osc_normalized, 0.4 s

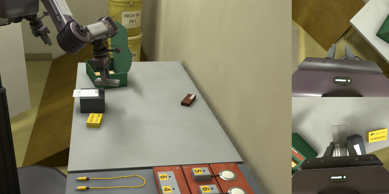R 308 -326 123, 9 -15 -98, -85 -53 0, 41. L 404 278 150, 47 0 -88, 0 -100 -1, 30. Base. Camera -730 -1484 776, 68 60 -43, 67 -74 3

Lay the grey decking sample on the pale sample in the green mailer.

[0.349, 0.420, -0.001, 0.001, 0.011, 0.339, 0.44, 0.000, 0.000, 0.000, 0.000, 0.000, 0.000, 0.45, 0.000, 0.000, 0.000]
